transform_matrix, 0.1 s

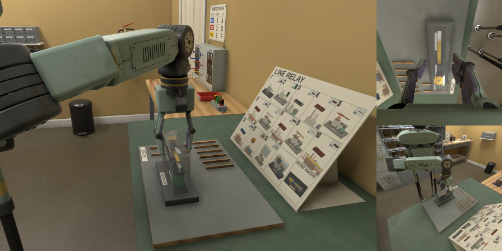R 633 103 974, 0 1 -100, -96 -29 0, 59. Base. Camera 696 -510 1266, -5 93 -37, 100 5 1
matrix: 0.286 -0.958 -0.001 0.633 -0.958 -0.286 0.010 0.103 -0.010 -0.002 -1.000 0.974; gripper: 0.059
base: 0.000 0.000 0.000

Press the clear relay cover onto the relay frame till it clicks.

matrix: 0.285 -0.959 0.001 0.632 -0.959 -0.285 0.007 0.102 -0.007 -0.003 -1.000 1.005; gripper: 0.062
